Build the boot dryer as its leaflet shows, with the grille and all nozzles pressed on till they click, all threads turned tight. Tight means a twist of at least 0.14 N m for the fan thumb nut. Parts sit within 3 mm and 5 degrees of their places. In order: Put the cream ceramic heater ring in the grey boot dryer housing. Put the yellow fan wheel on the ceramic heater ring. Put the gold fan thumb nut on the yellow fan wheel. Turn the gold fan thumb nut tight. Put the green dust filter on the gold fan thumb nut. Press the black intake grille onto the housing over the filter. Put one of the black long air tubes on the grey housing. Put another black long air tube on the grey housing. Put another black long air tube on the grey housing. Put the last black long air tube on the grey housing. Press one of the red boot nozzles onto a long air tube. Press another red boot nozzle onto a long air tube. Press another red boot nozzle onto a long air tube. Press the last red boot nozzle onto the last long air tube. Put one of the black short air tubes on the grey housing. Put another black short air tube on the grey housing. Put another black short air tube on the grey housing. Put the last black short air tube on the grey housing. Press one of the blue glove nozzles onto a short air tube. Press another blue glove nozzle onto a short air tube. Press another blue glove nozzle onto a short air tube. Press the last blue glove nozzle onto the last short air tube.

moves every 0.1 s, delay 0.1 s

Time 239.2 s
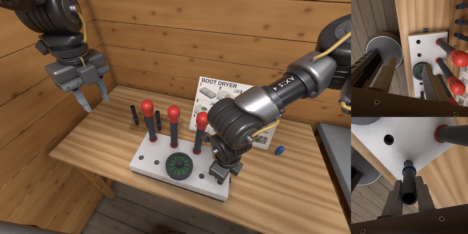C546 R542632307516598508565483574021e578529318 L447571330500600500561500579044e391491303

R500501500498500503500
R504501502496500507500
R507501503495500509500
R508502504495500510500
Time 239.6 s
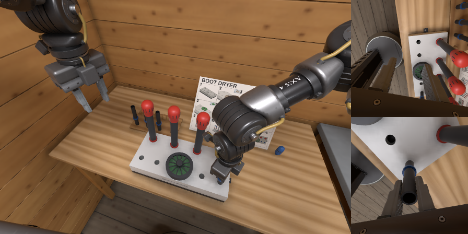C546 R543632308511599505566489575021e582531317 L447571330500600500561500579044e391491303

R508504503496500508500
R506507502497500505500
R503513501499500503500
R501520501e501515502
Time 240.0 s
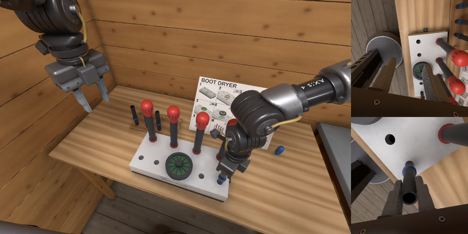C546 R545634309501600500566499575021e596534314 L447571330500600500561500579044e391491303

R501522500
R500520500
R500514500
R500509500
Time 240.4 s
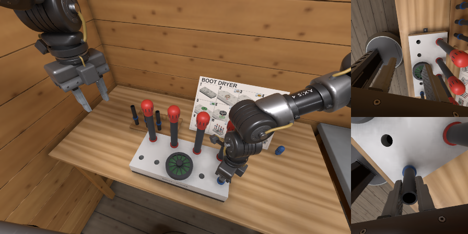C546 R545642309500600500566500575021e597540315 L447570330500600500561500579044e391491303

hold
hold
R500501500
hold
hold
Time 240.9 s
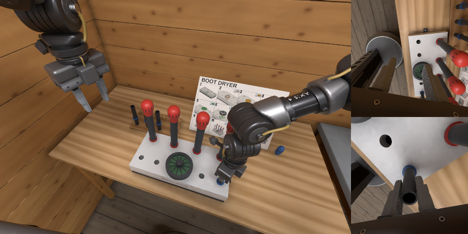C546 R545643309501600500566499575021e596542316 L447570330500600500561500579044e391491303

R500501500500500500513 L500505506500500500496
R500500500 L500510512
R500492500 L499517520500501500500
R500481500 L499522527
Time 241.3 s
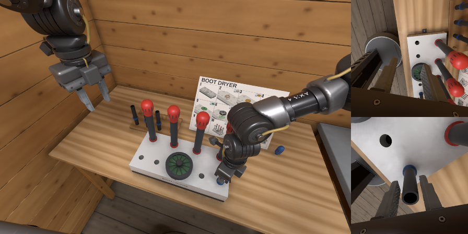C546 R545643309501600500566500575034e596543316 L447573334500600500561500579040e392493305

R501470500 L498528533500501500500
R502461500 L498531538e511517524
R509454500 L498534541501501500500e513519525
R517451501 L498535542501501500500e515520524
